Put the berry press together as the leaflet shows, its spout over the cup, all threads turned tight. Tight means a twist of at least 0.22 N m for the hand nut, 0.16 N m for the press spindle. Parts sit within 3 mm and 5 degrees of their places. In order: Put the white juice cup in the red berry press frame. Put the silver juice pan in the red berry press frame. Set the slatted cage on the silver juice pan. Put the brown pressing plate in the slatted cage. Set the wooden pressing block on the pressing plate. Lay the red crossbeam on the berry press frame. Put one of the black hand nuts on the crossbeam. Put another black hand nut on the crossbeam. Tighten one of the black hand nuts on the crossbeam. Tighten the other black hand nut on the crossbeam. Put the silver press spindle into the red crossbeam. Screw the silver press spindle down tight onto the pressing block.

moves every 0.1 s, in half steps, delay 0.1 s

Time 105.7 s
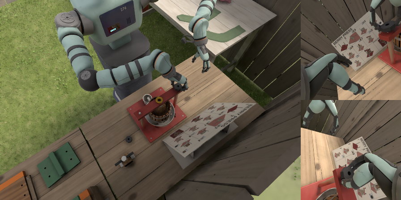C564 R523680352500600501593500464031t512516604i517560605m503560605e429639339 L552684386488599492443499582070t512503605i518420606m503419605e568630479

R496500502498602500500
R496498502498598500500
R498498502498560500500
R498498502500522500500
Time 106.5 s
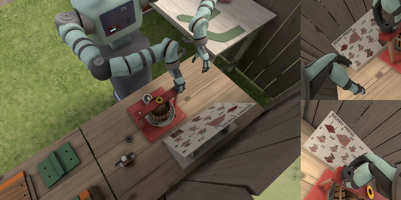C564 R523680352500600500541500409031t511517604i518560605m503560605e442632347 L552684386488599492443499582070t512503605i518420606m503419605e568630479

R496496502t499500500i500501500m500501500
R496496502t499499500m500501500
Rt500498500i500502500m500502500
R496494500t500498500i500502500m500502500
Rt500495500i500506500m500507500
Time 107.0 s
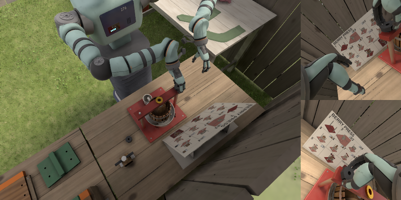C564 R523680352500600500541500409036t510514604i518563605m503563606e442632347 L553684386488599492443499582070t512503605i518420606m503419605e568630479

R498494500t501496500m500507499
R498490500t502497500m501505499
R496474500m501501500
R494460501t501498500i500502500m501501500
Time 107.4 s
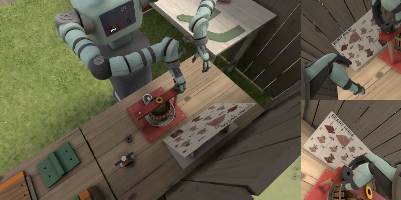C564 R523679352500600500541500409046t511510604i518568605m503569605e443631347 L553684386488599492443499582070t512503605i518420606m503419605e568630479

R489460493500496500500t501497500i500503500m500503500
R478462484500490500500i500503500
R460456466500480500500m500502500
R444450448500472500500
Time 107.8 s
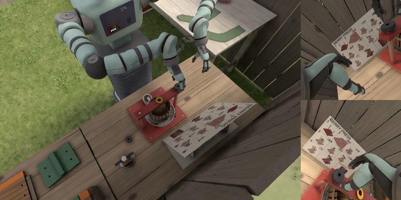C564 R520670350500600500546500411051t513508604i518571605m503572605e439627345 L553684386488599492443499582070t512503605i518420606m503419605e568630479

R434452439500468500500
R430460436500466500500
R428476436500464500500
R424492436500464500500
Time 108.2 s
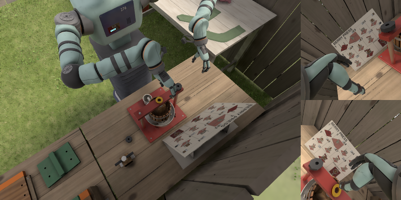C564 R506661336501600500567499426051t513508604i518571605m504572605e420626335 L552684386488599492443499582070t512503605i518420606m503419605e568630479

R422508435500466502500
R424522436500468502500
R424532438500470500500
R425540440500470500500
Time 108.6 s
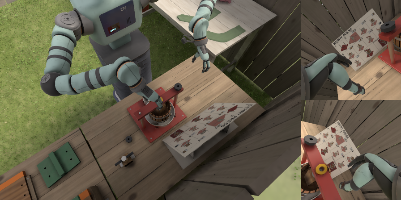C564 R489665322500600500583500445051t513508604i518571605m504572605e399633331 L552684386488599492443499582070t512503605i518420606m503419605e568630479

R429548444500470500500
R431554448500470500500
R434562455500468500500
R439570461500466502500
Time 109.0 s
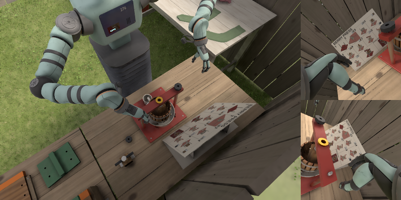C564 R474676309501600501594500465051t513508604i518571605m504572605e382640333 L552684386488599492443499582070t512503605i518420606m503419605e568630479

R446576468498466502500
R451584478498466500500
R458590487498466500500
R465592492498464500500
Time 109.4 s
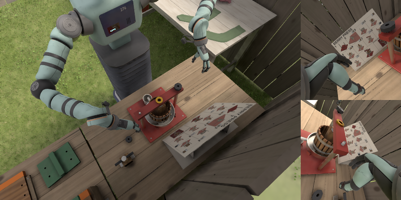C564 R462695303500600500600500491051t513508604i518571605m504572605e375650336 L552684386488599492443499582070t512503605i518420606m503419605e568630479

R470594498500466500500
R472596501500468500500
R476596501498470500500
R478594501498474500500
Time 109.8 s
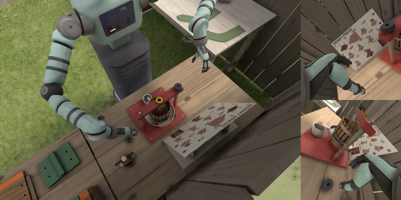C564 R456716302500600501599499516051t513508604i518571605m504572605e376662340 L552684386488599492443499582070t512503605i518420606m503419605e568630479

R484578502498482500500
R492554503498490500500
R496526502
R498506502
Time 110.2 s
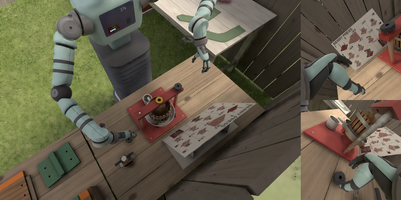C564 R453732302501600501596499528051t513508604i518571605m504572605e381671343 L552684386488599492443499582070t512503605i518420606m503419605e568630479

hold
hold
R500510500
R500526500
R498532502
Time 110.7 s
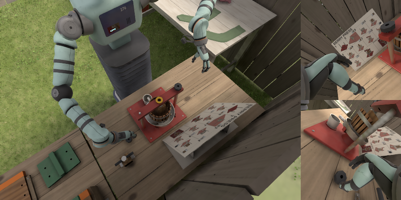C564 R453735302500600500596500528051t513508604i518571605m504572605e383673343 L552684386488599492443499582070t512503605i518420606m503419605e568630479

R498528502
R498522502
R498518504
R498510502
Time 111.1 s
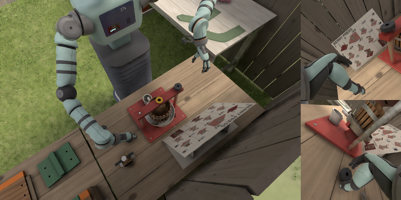C564 R453741302500600500596500528051t513508604i518571605m504572605e385675344 L552684386488599492443499582070t512503605i518420606m503419605e568630479

hold
hold
Rt500504500i500497500m500497500
Rt500506500i500495500m500495500
Ri500495500m500495500
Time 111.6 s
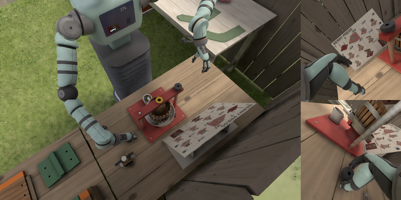C564 R453742302500600500596500528051t513508604i518571605m504571605e386675345 L552684386488599492443499582070t512503605i518420606m503419605e568630479

Rt500505500i500495500m500495500
Rt500504500i500495500m500495500
Rt500504500i500495500m500495500
Rt500504500i500495500m500495500
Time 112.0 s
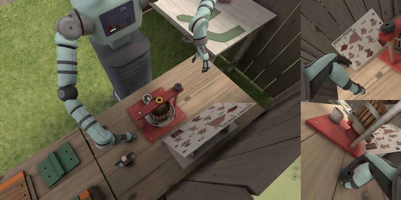C564 R453742302500600500596500527038t513514604i518565605m504565605e386675345 L552684386488599492443499582070t512503605i518420606m503419605e568630479

Rt500499500i500499500m500495500
Rt500503500i500498500m500499500
Rt501510498i500495499m500499499
Rt501517497i500490498m500497499
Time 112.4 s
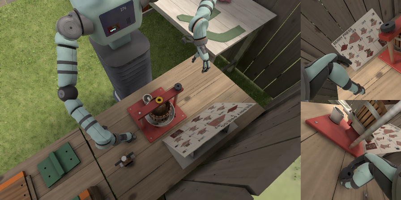C564 R453742302500600500596500527035t513515604i518562605m504562606e386675345 L552684386488599492443499582070t512503605i518420606m503419605e568630479

Rt501516497
Rt501516497i499489498m500494499
Ri499488497m500493498
hold
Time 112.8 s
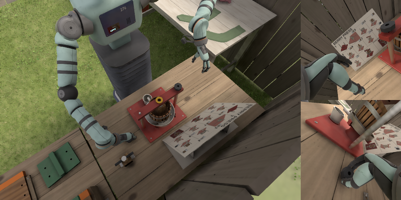C564 R453742302500600500596500527032t513517604i518561605m503562605e386675345 L552684386488599492443499582070t512503605i518420606m503419605e568630479

hold
R500478502 L484482486500490498500t501495500i500504500m500505500
R500460502500498500500 L468464468502482496500t501490500i500509500
R498448502500494500500 L452450453504474496500t500496500i500503500
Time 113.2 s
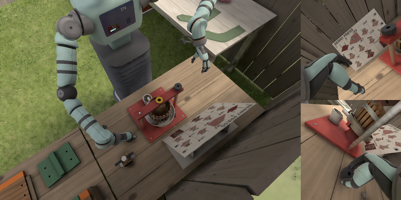C564 R453739302500600500596500528032t513516604i518561605m503561605e385675344 L550682384489599492439500579066t513500605i518422606m503422605e568630477

R502440504500490500500 L443442442505468495500t500497500i500503500m500505500
R505420505500484500500 L438442437505466493500i500499500m500501500
R507402507500478500500 L436444435505464493500t500494500i500504500m500502500e457450370
R509392509500474500500 L436452435505464495500t500497500i500503500m500502500e443444376
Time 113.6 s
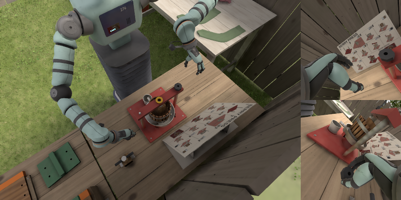C564 R454725302500600500593500537032t513516604i518561605m503561605e382669342 L538671370495600494422500562057t513495605i518426606m504426605e565625454

R511390511502472500500 L438466437505466495500t500496500i500502500
R514386513502472500500 L443486442505468495500t500501500m500502500
R514386514500472500500 L452506451506470497500t500496500i500502500
R520388520500470500500 L468524468504478498500t500501500i500500499
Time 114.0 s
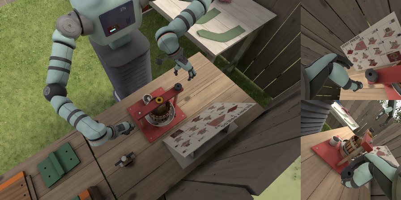C564 R457701304500600500583500555032t513516604i518561605m503561605e383658337 L525666356499600499408500540051t513492605i518428606m504428606e551614429

R527392523500468500500 L484532484500488498500
R536398530500468500500 L496522496i500499500
R543412539502468500500
R545432543502470500500
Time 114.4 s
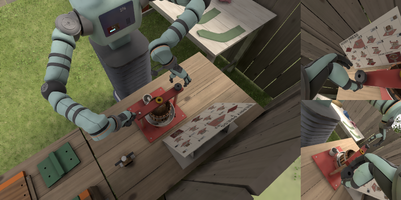C564 R463679309501600499568500573032t513516604i518561605m503561605e390647333 L522671352500600500405500532052t513492605i518428605m504428606e543614420

R545452543500474500500
R541478540500480500500
R534500532500486500500
R523518522
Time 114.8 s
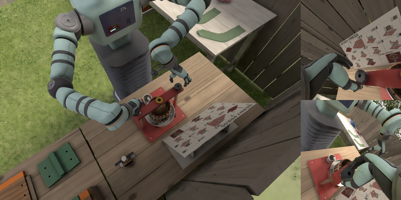C564 R472671318500600500554500584032t513516604i518561605m503561605e400641332 L522671352500600500405500532052t513493605i518428605m504428606e543615420

R512526513502498498500
R503518508502498498500
hold
hold
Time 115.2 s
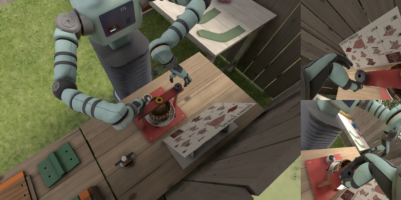C564 R475676320501600501551499586032t513516604i518561605m503561605e402644332 L522671352500600500405500533052t513493605i518428605m504428606e543615420

hold
hold
Rt501517496i500490498m500495499
R500498504 L502498504
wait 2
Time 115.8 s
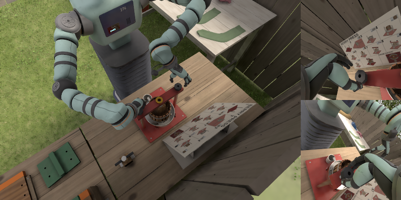C564 R475676320501600501552499586032t513517604i518561605m503562605e402644332 L522671353500600500405500532052t513493605i518428605m504428606e543615420

R500496504
hold
R500498504 L500498502
R500504504 L500506502500496500500
R500512504 L500516504500492500500t500498500i500502500m500503500
R500516502 L500522504500492500500t500499500i500501500m500501500
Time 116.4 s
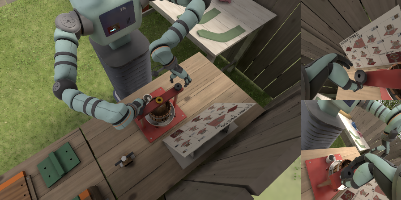C564 R475677320501600501551499586032t513517604i518561605m503562605e402645332 L522673352500600500405500530052t513493605i518428606m504428606e543615420

R498516502 L498526502t500493500i500504500m500503500
R498510504 L498526502500498500500t500497500
L500522504t500495500i500504500m500503500
L500512504t500501500i500501500m500501500
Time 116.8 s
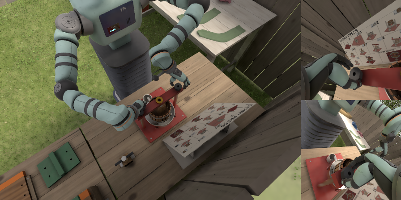C564 R475680320501600501552499586032t512517604i518561605m503562605e402647333 L522679352500600500404500527044t513488605i518432606m504431606e542618418

L500502504
hold
Lt500497500i500503500m500503500
Lt500496500i500505500m500506500
Lt500495500i500505500
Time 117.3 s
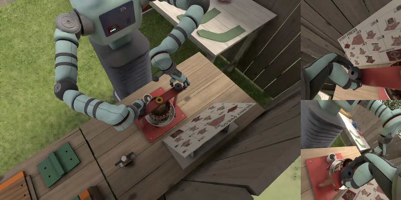C564 R475680320501600500552499586032t512517604i518561605m503561605e402647333 L522680352500600500404500527043t513489605i518433606m504433606e542619418

Lt500496500i500505500m500505500
Lt500498499i500502499m500501499
Lt500492498i500505499m500502499
Lt501486497i500509498m500504498
Lt501484497i500510498m500505499
Lt501484497i500511498m500506499
Li499512498m500506499
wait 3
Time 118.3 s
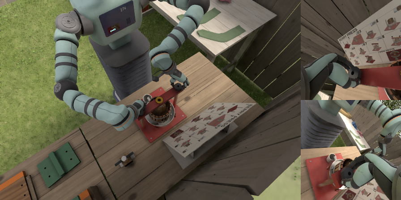C564 R475680320501600500552499586032t512517604i518561605m503561605e402647333 L522680352500600500404500527032t513483604i517439605m503438605e542619418

R500498504500520502500 L500496504500522500500t501485497i500510498
R500498502500540502500 L500496504500544500500t501486497
R500496502500546502500 L500496504500552500500m500505499
R500496502498550502500 L498498504500556500500t500487497i500509498e539542538
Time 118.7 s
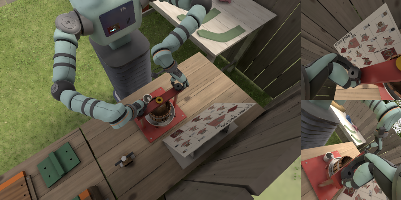C564 R475680320500600500567499574032t512517604i518561605m503562605e399648333 L522680353500600500412500547032t513483604i517439606m503439605e546621421

R500498502498566500500 L498498502500574502500
R500498502500584500500 L498498502500592502500t500488498
R498496502500592500500 L498498504500602500500
R498496502500592498500 L500498504500604500500t501487497i500510498
